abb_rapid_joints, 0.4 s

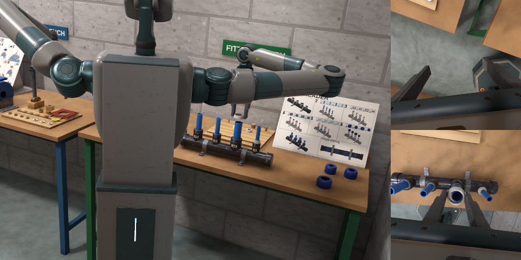R joints 105 82 -92 140 -79 97 -90, 364 -390 204, 1 0 -100, -52 -86 0, 45. L joints -41 131 21 101 118 -60 26, 569 447 179, 0 0 -100, 0 -100 0, 128. Torso joints 678. Base. Camera -1213 -61 717, 93 -9 -35, -6 -99 8
T_ROB_R: MoveAbsJ [105.5,81.9,-92.0,140.2,-78.9,96.5,-90.1], vmax, fine, tool0;
T_ROB_R: g_MoveTo 44.5;
T_ROB_L: MoveAbsJ [-41.0,131.3,21.1,101.4,118.1,-60.1,26.0], vmax, fine, tool0;
T_ROB_L: g_MoveTo 128.0;
Set_torso [677.9];
Set_base [0.0,0.0,0.0];

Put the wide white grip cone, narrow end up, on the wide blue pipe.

T_ROB_R: MoveAbsJ [104.4,82.9,-92.3,141.8,-79.5,95.9,-89.6], vmax, fine, tool0;
T_ROB_R: g_MoveTo 34.5;
